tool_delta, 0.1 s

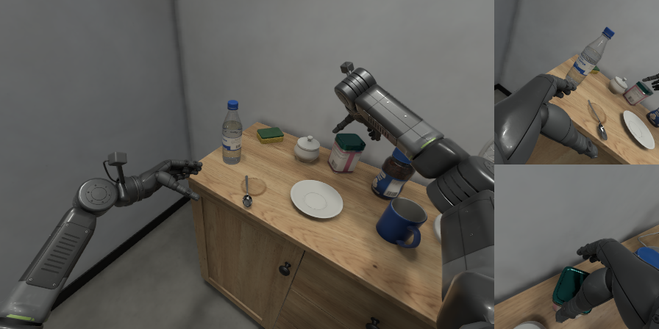R 364 356 640, -3 91 42, 100 0 8, 96, tips 15 -12 123, 21 106 124, 4 106 125, -13 107 122, -28 104 102. L -107 415 438, 93 34 10, 10 0 -99, 96, tips 15 12 123, 21 -106 124, 4 -106 125, -13 -107 122, -28 -104 102. Camera 500, 4 63 78, 100 -6 0

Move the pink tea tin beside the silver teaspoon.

R500500500500500500500 L500500500
